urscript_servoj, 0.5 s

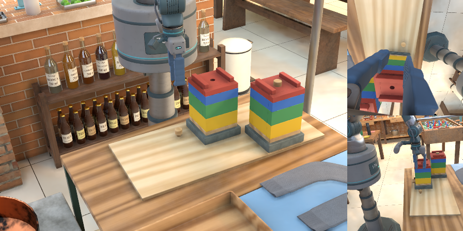R joints 4 39 116 1 25 -96, 511 -29 233, 0 1 -100, -100 -2 0, 38. Torso joints 373. Camera 1784 -288 879, -84 16 -52, 22 97 -5
servoj([0.0655, 0.6893, 2.0253, 0.0219, 0.4280, -1.6727])
rq_move(147)
set_torso([0.373])

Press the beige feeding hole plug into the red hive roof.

servoj([0.0856, 0.9334, 1.9697, -0.0082, 0.2370, -1.8627])
